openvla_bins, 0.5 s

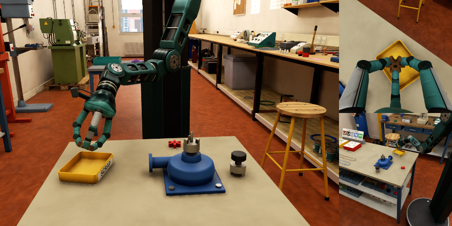R -234 87 820, -30 93 -20, -28 12 95, 23, tips 0 -20 151, 17 10 151, -17 10 152. Base. Camera 403, 0 -96 -29

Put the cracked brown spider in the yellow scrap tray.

120 136 131 125 127 130 14 128 128 128 128 128 128 128 128 128 128 128 128
